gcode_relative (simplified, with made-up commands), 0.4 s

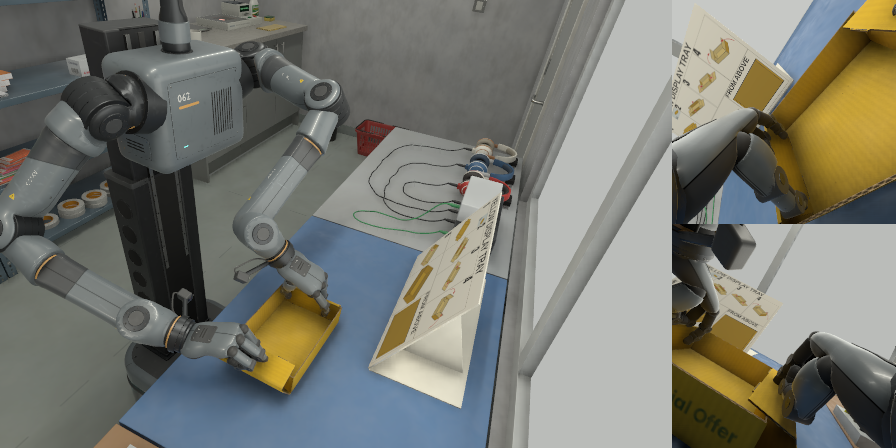R 516 -306 881, 61 32 -73, 74 12 67, 0, tips 23 44 81, 24 48 124, 6 44 75, -13 40 67. L 498 -104 854, -2 30 -96, -99 -13 -2, 56, tips 16 6 121, 27 -89 124, 6 -43 77, -13 -40 67. Camera 828 -699 1541, -36 75 -56, 87 49 10

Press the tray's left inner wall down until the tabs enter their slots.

T1 G91 G1 X-0.2 Y-0.4 Z0.0
T1 M100 (index) -0.1 -1.1 -0.4
T2 G91 G1 X3.0 Y-16.6 Z9.4 A-7.8 B0.0 C-10.3 S44.9
T2 M100 (thumb) 0.4 -3.1 -0.1
T2 M100 (middle) 0.0 -0.2 -2.5
